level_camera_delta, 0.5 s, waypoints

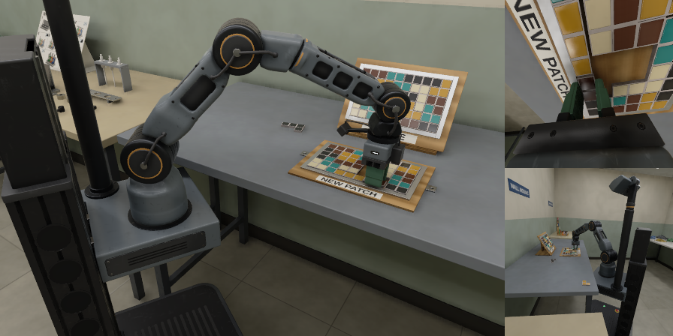R 288 473 779, 0 100 0, 55 0 83, 23. Base. Camera 500, 0 50 87, 100 1 0

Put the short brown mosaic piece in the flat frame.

R500503499500500500477 B500500500
